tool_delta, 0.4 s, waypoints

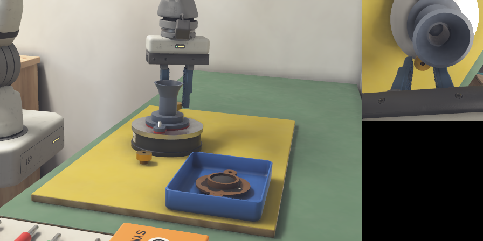R 0 241 1006, 0 100 0, -98 0 -18, 29. Camera 325, 1 27 96, 100 -4 0

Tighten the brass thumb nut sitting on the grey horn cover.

R500500500500501474471
